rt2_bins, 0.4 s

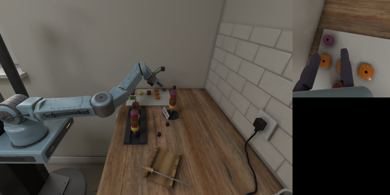R 768 341 80, 68 29 -68, 40 -92 0, 40. Camera 669 -560 503, 0 87 -50, 100 0 1

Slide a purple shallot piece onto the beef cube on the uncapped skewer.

0 138 144 121 127 129 134 112
